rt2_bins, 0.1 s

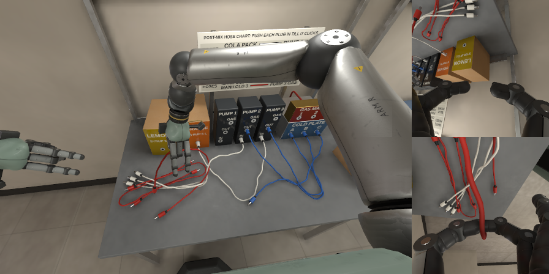R 496 62 257, -18 25 -95, -93 -35 9, 0, tips 0 -7 127, 23 78 145, 0 3 129, -23 86 142. L 492 390 333, 55 -39 -74, 57 82 0, 25, tips 0 22 129, 23 -101 130, 0 -21 130, -23 -101 131. Base. Camera 133 -7 739, 66 -9 -75, -13 -99 0

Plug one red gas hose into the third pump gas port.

0 128 128 128 128 128 128 255 128 128 128 128 128 128 128 128 128 128 128 128 128 128 128 128 128 128 204 128 128 128 128 128 128 128 128 128 128 128 128 128 128 128
